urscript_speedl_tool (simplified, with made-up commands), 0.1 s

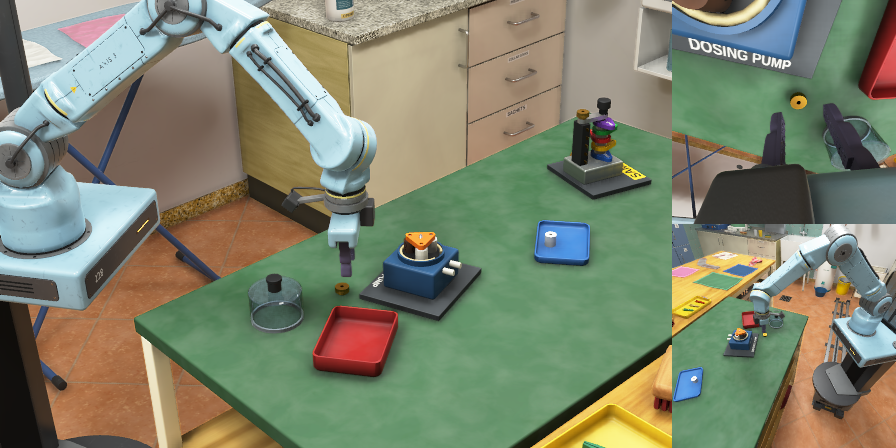R -19 857 1460, 0 100 0, -11 0 -99, 40. Base. Camera 920, -2 48 88, 100 5 0

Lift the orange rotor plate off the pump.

speedl(in_tool([0.156, -0.037, -0.122, 0.00, 0.01, -0.11]), a=5)
rq_move(65)
set_base([0.000, 0.000, 0.00])
